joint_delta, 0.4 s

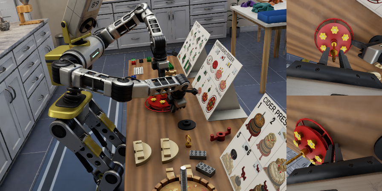R joints 80 17 -94 63 -67 76 4, 487 -21 802, -28 38 -88, 52 -71 -47, 6. L joints 120 19 -121 99 -63 68 93, 427 61 916, 0 0 -100, 44 -90 0, 30. Torso joints 337. Base. Camera 688 -1250 1506, -24 86 -44, 97 22 -10

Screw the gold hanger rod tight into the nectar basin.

R500500500501500500500494 L553466430501564445927500 B500500500
